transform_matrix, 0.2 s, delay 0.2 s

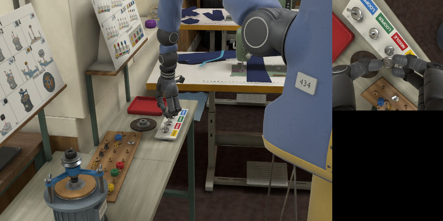R 7 -818 84, -2 -14 -99, 13 98 -14, 18, tips 0 -22 159, 15 18 160, -15 19 159. Base. Camera 1063 538 936, -55 -71 -44, -78 63 -4
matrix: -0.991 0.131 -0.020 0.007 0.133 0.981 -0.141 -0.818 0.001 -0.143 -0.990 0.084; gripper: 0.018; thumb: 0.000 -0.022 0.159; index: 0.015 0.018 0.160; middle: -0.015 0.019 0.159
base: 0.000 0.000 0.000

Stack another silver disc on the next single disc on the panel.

matrix: -0.992 0.124 -0.028 -0.006 0.127 0.982 -0.142 -0.820 0.010 -0.144 -0.989 0.075; gripper: 0.003; thumb: 0.000 -0.018 0.157; index: 0.015 0.016 0.159; middle: -0.015 0.017 0.159
